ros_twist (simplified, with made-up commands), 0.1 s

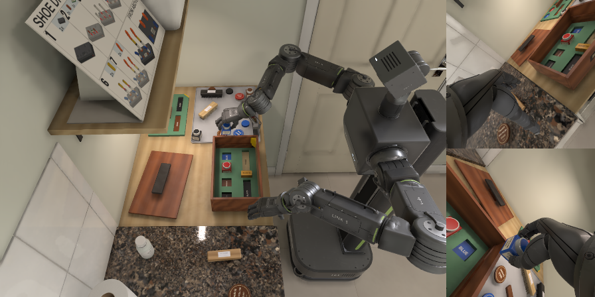R 602 -126 165, 21 -23 -95, 98 11 19, 35, tips 13 16 104, 20 64 105, 5 64 105, -8 34 48, -18 34 44. L 469 285 190, 0 0 -100, -97 25 0, 81, tips 13 10 103, 18 -89 104, 3 -90 105, -11 -90 102, -24 -88 86. Base. Camera 576 732 1088, 3 -63 -78, -100 -1 -3

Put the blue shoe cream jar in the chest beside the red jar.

right_twist: {linear: {x: -0.002, y: 0.111, z: -0.189}, angular: {x: -0.03, y: -0.09, z: -0.20}}
right_gripper: {position: 0.020}
right_thumb: {thumb_x: 0.000, thumb_y: 0.000, thumb_z: 0.000}
right_index: {index_x: 0.000, index_y: 0.000, index_z: 0.000}
right_middle: {middle_x: 0.000, middle_y: 0.000, middle_z: 0.000}
right_ring: {ring_x: 0.000, ring_y: 0.000, ring_z: 0.000}
right_little: {little_x: 0.000, little_y: 0.000, little_z: 0.000}
left_twist: {linear: {x: 0.000, y: 0.000, z: 0.000}, angular: {x: 0.00, y: 0.00, z: 0.00}}
left_gripper: {position: 0.081}
left_thumb: {thumb_x: 0.000, thumb_y: 0.000, thumb_z: 0.000}
left_index: {index_x: 0.000, index_y: 0.000, index_z: 0.000}
left_middle: {middle_x: 0.000, middle_y: 0.000, middle_z: 0.000}
left_ring: {ring_x: 0.000, ring_y: 0.000, ring_z: 0.000}
left_little: {little_x: 0.000, little_y: 0.000, little_z: 0.000}
cmd_vel: {linear: {x: 0.000, y: 0.000}, angular: {z: 0.00}}
